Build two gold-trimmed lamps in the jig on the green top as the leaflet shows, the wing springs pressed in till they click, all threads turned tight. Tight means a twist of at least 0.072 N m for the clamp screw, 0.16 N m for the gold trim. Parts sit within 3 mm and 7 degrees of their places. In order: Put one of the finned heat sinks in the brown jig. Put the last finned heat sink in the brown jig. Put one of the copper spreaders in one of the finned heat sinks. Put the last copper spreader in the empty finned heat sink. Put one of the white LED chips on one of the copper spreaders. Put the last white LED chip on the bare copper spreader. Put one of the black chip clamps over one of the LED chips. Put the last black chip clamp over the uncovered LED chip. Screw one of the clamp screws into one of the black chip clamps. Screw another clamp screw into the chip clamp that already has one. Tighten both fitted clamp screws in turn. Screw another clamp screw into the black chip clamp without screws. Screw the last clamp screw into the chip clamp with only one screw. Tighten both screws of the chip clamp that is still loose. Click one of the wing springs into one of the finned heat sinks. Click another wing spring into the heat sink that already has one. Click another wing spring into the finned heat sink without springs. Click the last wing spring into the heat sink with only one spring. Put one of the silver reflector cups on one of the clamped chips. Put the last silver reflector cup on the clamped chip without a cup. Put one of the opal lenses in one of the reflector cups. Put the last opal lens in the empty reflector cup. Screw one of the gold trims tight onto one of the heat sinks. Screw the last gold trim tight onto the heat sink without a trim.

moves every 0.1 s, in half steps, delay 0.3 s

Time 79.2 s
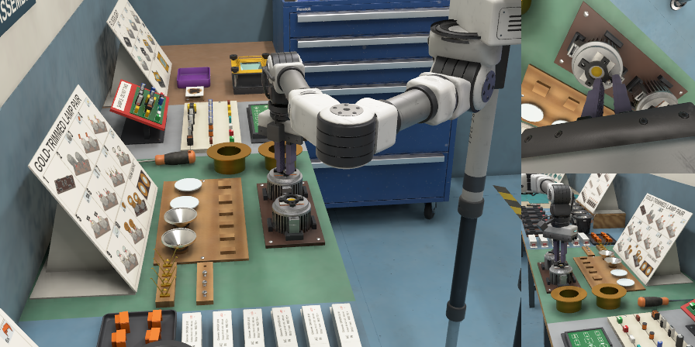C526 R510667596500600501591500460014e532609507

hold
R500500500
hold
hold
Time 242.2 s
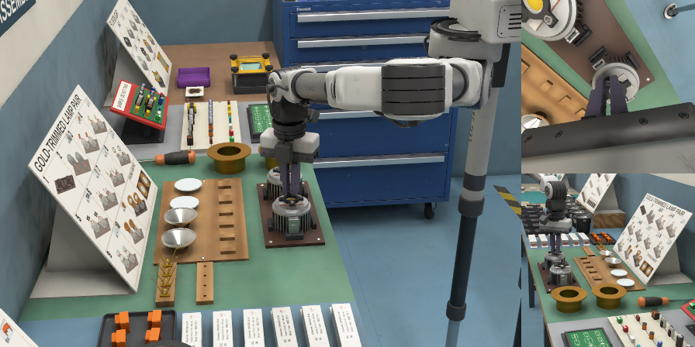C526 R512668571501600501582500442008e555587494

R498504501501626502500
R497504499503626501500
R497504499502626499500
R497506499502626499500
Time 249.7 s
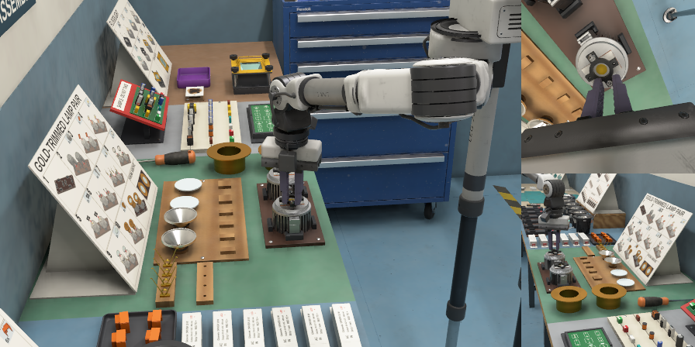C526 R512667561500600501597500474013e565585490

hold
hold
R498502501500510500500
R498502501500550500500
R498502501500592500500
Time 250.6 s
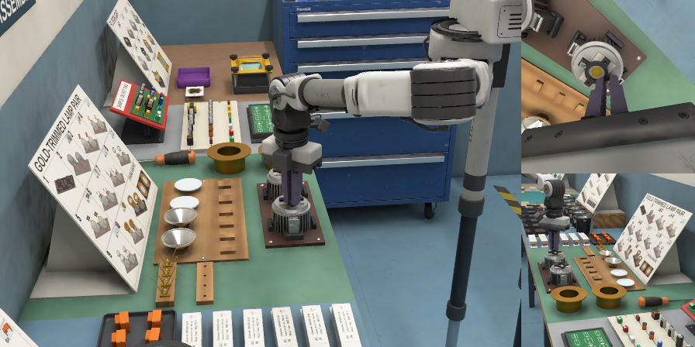C526 R512668561500600501560501420008e565587490

R498502501501620502500e500522496
R498502501501620502500
R498502501500620500500
R498502501500620500500
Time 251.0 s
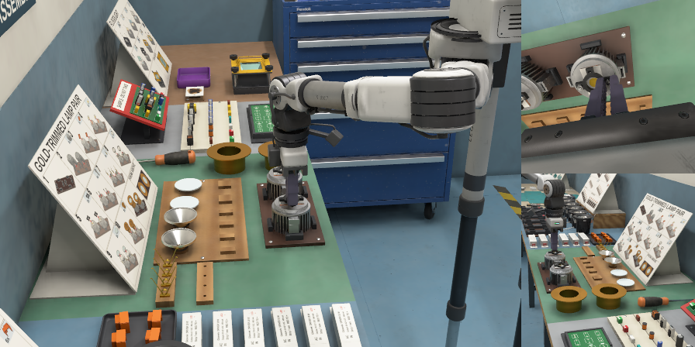C526 R512668561500600500477500403008e565590489

R498502501501620502500
R498502501501620502500
R498502501500620500500e500518496
R498502501500620500500
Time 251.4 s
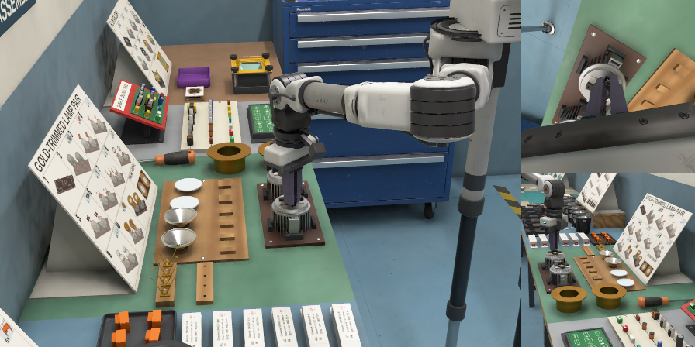C526 R512668561500600501416500445008e565593488

R498502501500620500500
R497502499500620500500
R497502499500622500500
R498502501501622502500
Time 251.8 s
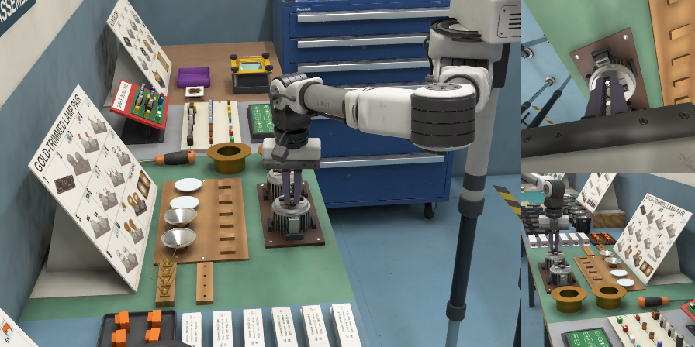C526 R512668561500600501404500529008e565596488

R498502501501620502500
R498502501501620502500
R498502501500620500500
R498502501500620500500e497514499
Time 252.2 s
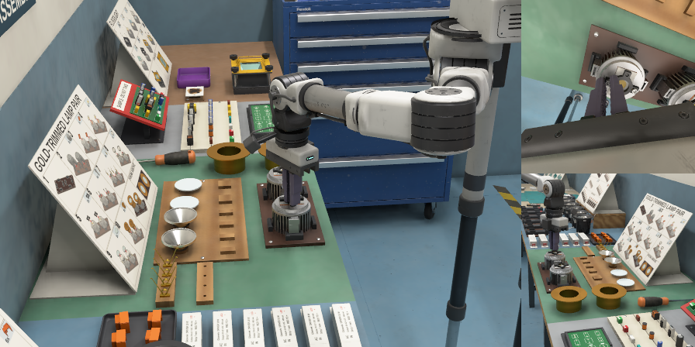C526 R512668561500600501461499592008e565597488

R500502500500620500500
R500502500500612500510
R500502500498572501507
R499502498498528501500
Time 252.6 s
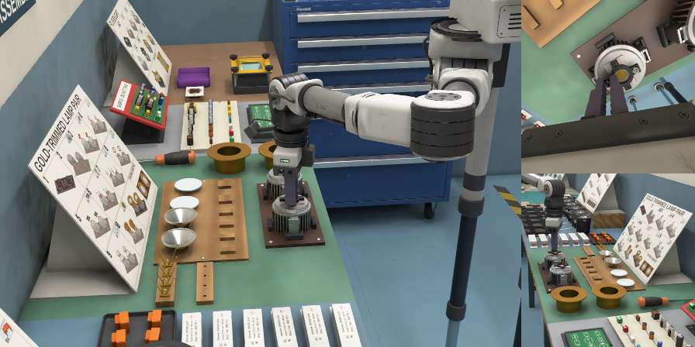C526 R512668561500600501554499584008e565599487

hold
hold
R500502500500500500500
hold
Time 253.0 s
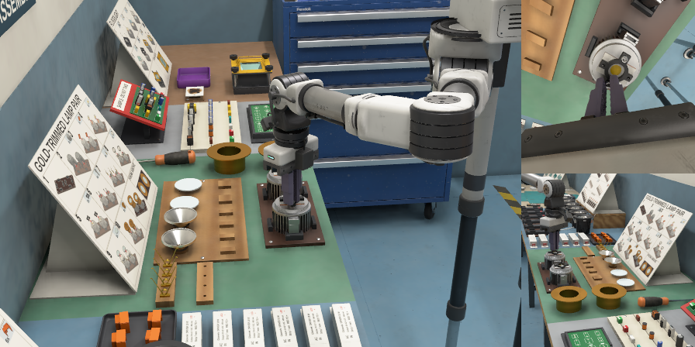C526 R512668561500600501571500570015e565599487

hold
R500498500500452500500
R500496500500404500500
R500492500500382500500
R501492502500382500500
R500492504500382500500
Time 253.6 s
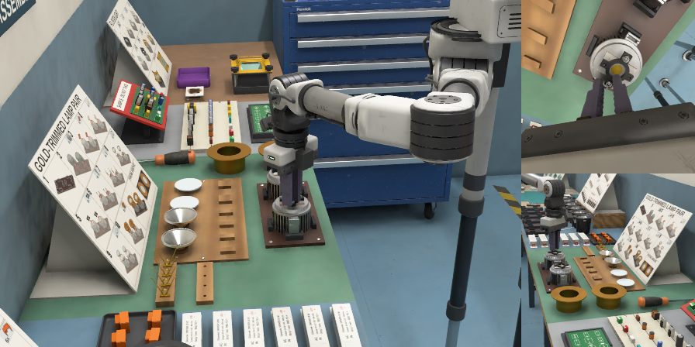C526 R512667561500600501554500584015e565599487

R500494509500382500500e493492503
R500498511500382500500
R501500513502382499500
R501500513502382499500
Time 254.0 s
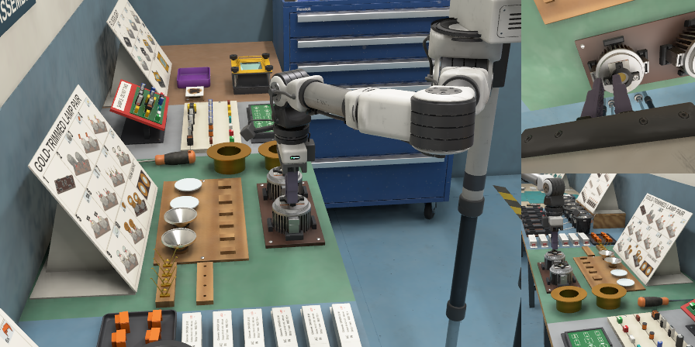C526 R512666562499600500461500592015e564596488

R499500513500382500500
R499500512499382498500
R499500513500382500500
R499500513500380500500
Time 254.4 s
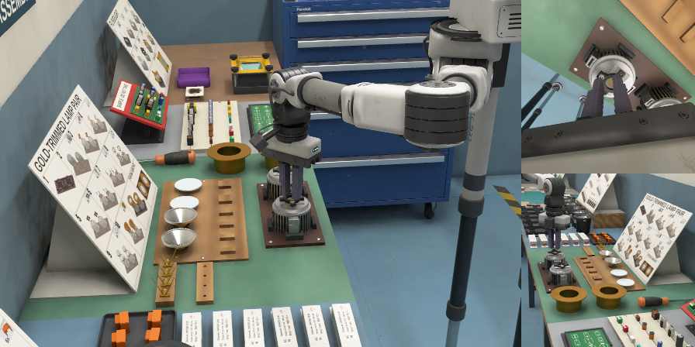C526 R512666564500600501408499540015e561593490

R499500513500382500500
R499500512500382500500
R500500511500382500500
R500500509500382500500
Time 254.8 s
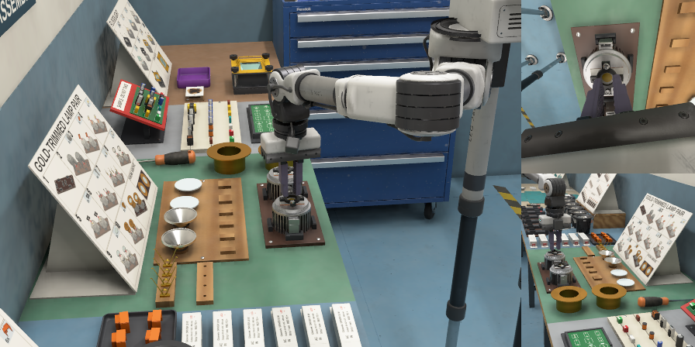C526 R512666567500600500410500456015e558589492

R500500509500382500500
R500500509500382500500
R501500508500382500500e494486507
R501502506500382500500
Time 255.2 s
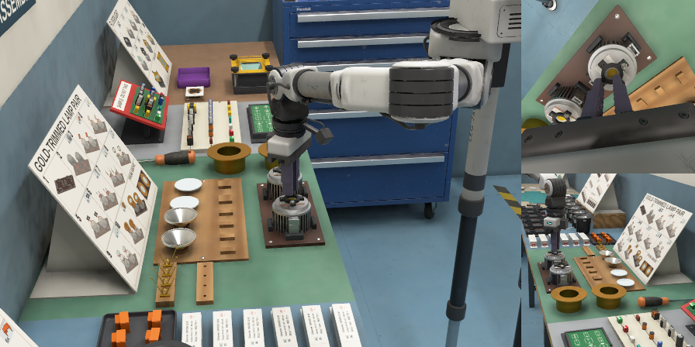C526 R511666570500600500485500401015e557585494

R500504504500380500500
R500504504500380500500e498498501
R500504504500382500500e496520495
R500504500500382500500
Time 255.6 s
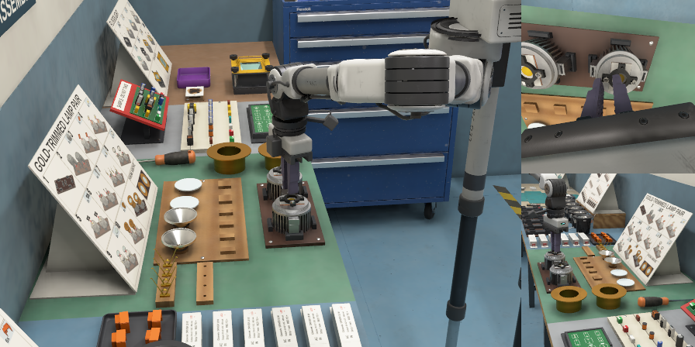C526 R511666571500600501566500425015e555581495

R500504500500390500500
R500506500500430500500
R501506502500474500485
R500506500
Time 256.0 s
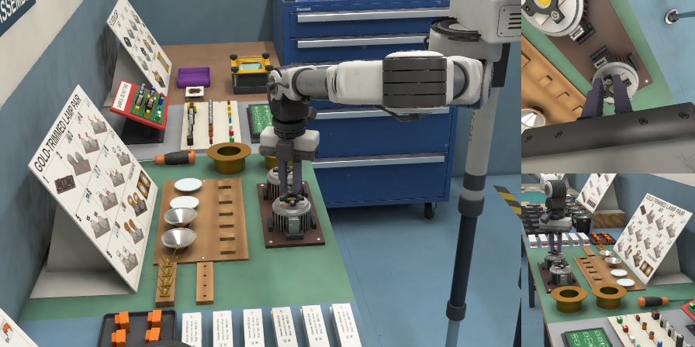C526 R511667571500600501599500490015e555582495

hold
hold
hold
hold
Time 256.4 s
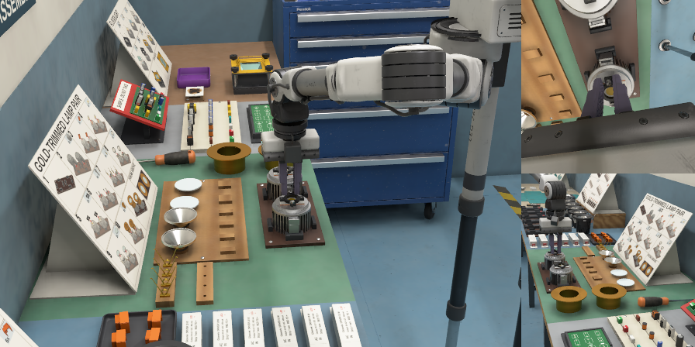C526 R512667571499600501599500511008e555582496

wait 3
R500512500
R500520500500508500500
R499522498499550498500e492526497
R499522498499594498500
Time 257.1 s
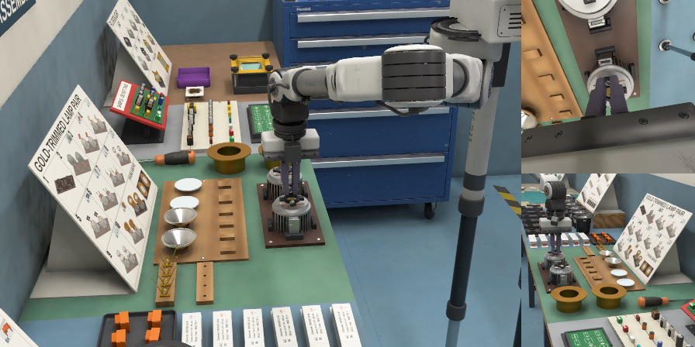C526 R512667571500600501599500511008e555582496

R499522498500618500500
R499522498500622500500
R499522498500624500500
R499522498500624500500
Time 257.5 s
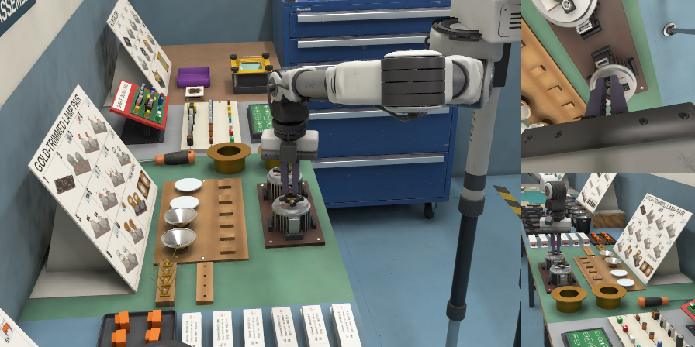C526 R512667572500600500594500467008e554585495

R499522498500624500500
R497522499500624500500
R497522499500626500500
R497522499500626500500e499530492
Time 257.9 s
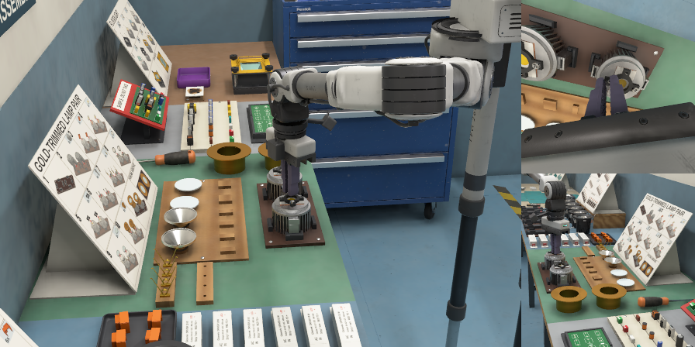C526 R512668572500600500524501403008e554587494

R497522499502624499500e499528494
R497522499502626499500e498522496
R498522501500624500500e497518497
R498522501500624500500e497520497
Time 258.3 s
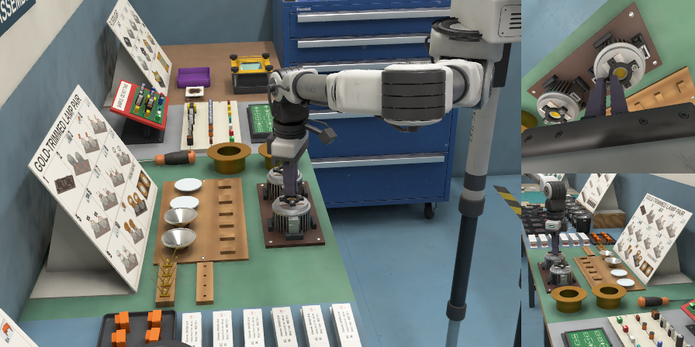C526 R512668571500600500439500420008e554590493

R498522501500626500500e497524497
R498522501500626500500
R498522501502626499500
R498522501500624500500
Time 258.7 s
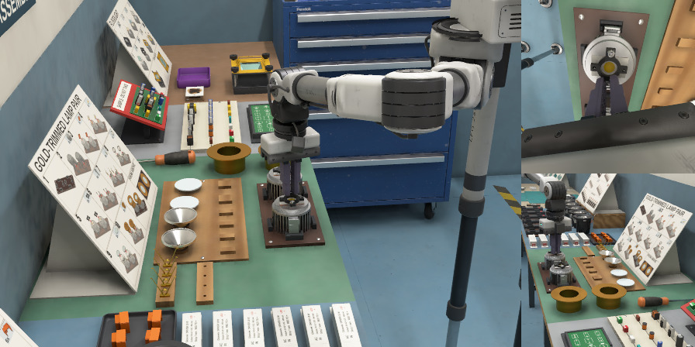C526 R512668571500600500400500497008e554592493

R498522501500624500500
R498522501500626500500
R497522499502626499500
R497522499500618500500
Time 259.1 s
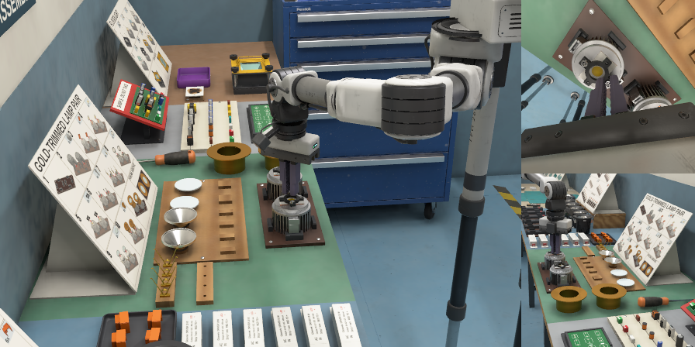C526 R512668571500600500426500568008e554593493

R497522499500574500500
R497522499502532499500
hold
hold
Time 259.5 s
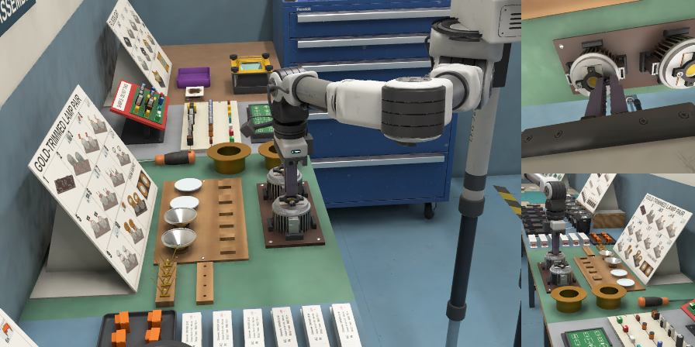C526 R512668571500600500500500600008e554594493

R497522499500540500500
R497522499500580500500
R497522499502598499500e499520498
R498520501500592500500e498522496
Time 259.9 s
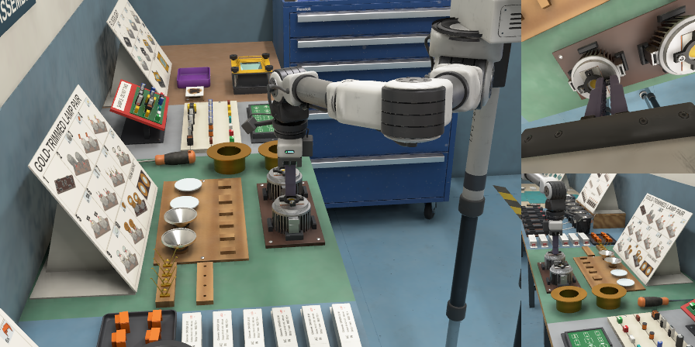C526 R512668571500600500515500599008e554594493

R498522501500560500500e498516496
Re497510499
hold
hold
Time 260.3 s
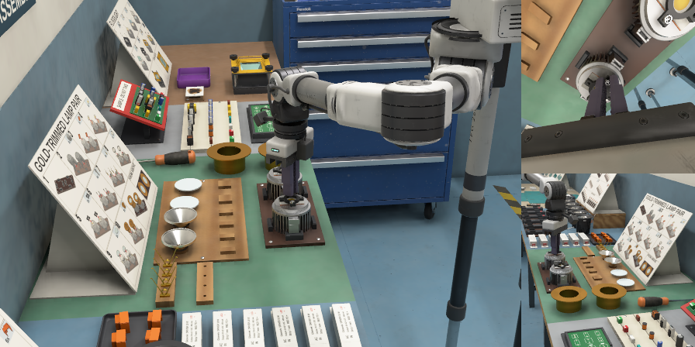C526 R512668571500600500567500574008e554596492

R498512501502502499510
R498504501502502499507
R498502501
hold
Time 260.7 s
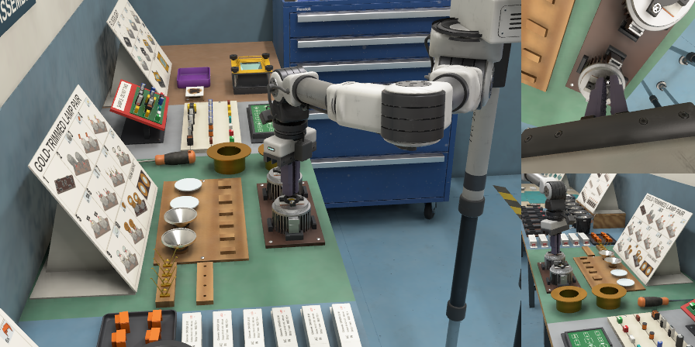C526 R512668571500600500569500573008e555595492

R500502500500502500500
hold
hold
hold
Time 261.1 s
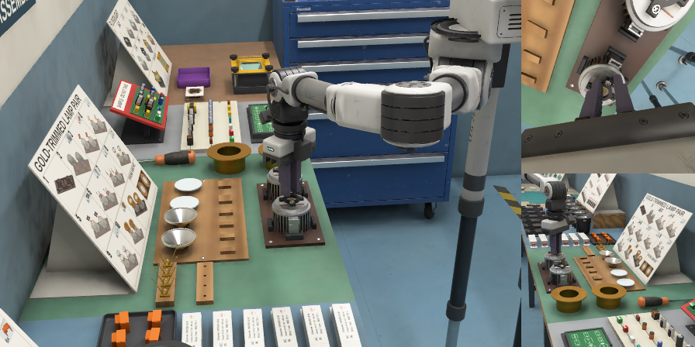C526 R511668571500600501569500572015e555595492

hold
R500502500500454500500
R500502500500406500500
R499502498500386500500
R500502500500386500500
R500502500502386499500
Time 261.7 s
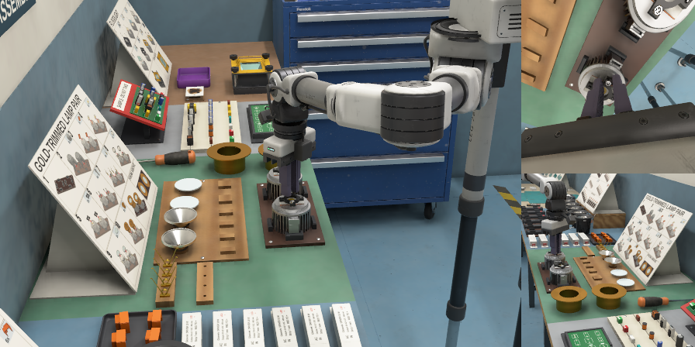C526 R511668571500600500552500586015e555594492

R500502500502386499500
R500502500500384500500
R500502500500384500500
R500502500500384500500
